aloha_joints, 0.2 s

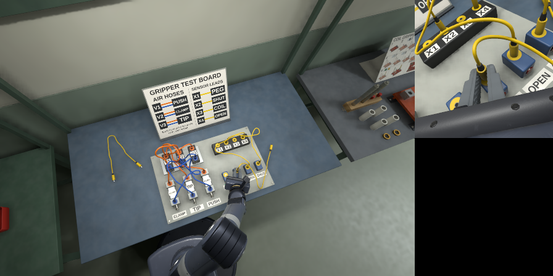R joints 59 33 117 131 32 -153, 379 -362 63, 71 -42 -57, -50 -87 0, 13. Torso joints 438. Base. Camera 209 -102 1086, 35 -16 -92, -34 -94 3
[1.033, 0.572, 2.046, 2.279, 0.554, -2.668, 0.11, 0.438, 0.000, 0.000, 0.000]

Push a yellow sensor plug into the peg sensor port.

[1.033, 0.579, 2.043, 2.276, 0.552, -2.666, 0.00, 0.438, 0.000, 0.000, 0.000]
